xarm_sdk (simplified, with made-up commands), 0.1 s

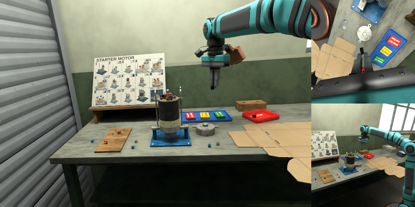R 708 -182 225, 0 1 -100, 97 26 0, 8. Camera 61 352 385, 90 -35 -28, -38 -92 -8
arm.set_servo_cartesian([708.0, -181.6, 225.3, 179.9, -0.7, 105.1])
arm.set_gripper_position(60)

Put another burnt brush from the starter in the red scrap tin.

arm.set_servo_cartesian([704.4, -253.4, 188.5, 180.0, -0.2, 122.5])
arm.set_gripper_position(0)
